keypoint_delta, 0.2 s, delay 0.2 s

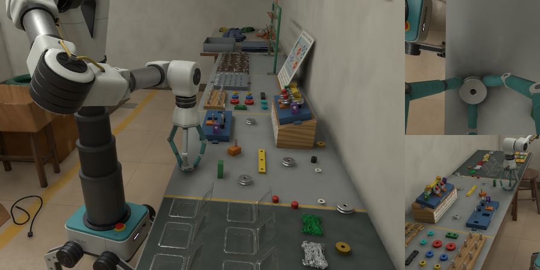R -48 531 906, 0 100 0, 84 0 -55, 34, tips 0 -22 199, 21 12 199, -21 12 200. Base. Camera 544, 0 42 91, 100 0 0

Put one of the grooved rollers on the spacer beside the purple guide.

R522479547512501492488501510t500514496i478490493m522487492
